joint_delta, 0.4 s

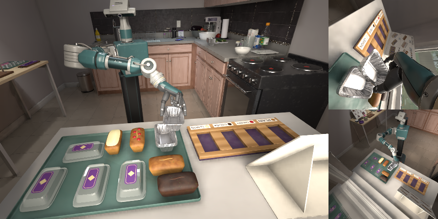R joints 103 23 -105 92 66 -44 8, 643 62 145, 48 -20 -85, 39 92 1, 59, tips 15 -5 124, 15 95 126, 6 44 67, -10 41 59, -22 41 54. Torso joints 588. Base. Camera 1222 -189 516, -82 29 -49, 36 93 -4

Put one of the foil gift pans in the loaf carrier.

R501501500502499499501486t500507501i500493501m500500500r500500500l501499500 B557596523
